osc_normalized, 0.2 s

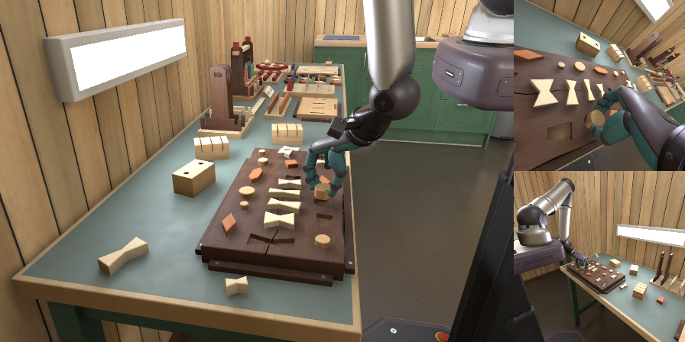R 348 93 76, 0 0 -100, 76 -65 0, 28, tips 16 27 124, 24 70 125, 7 71 125, -10 43 56, -22 42 50. Base. Camera 354 763 429, 18 -88 -43, -98 -19 -1

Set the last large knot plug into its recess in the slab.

[0.003, -0.006, -0.009, 0.002, -0.005, 0.000, 0.72, 0.000, 0.000, 0.000, 0.000, 0.000, 0.000, 0.000, 0.000, 0.000, 0.000, 0.000, 0.000, 0.000, 0.000, 0.000, 0.000, 0.000, 0.000]
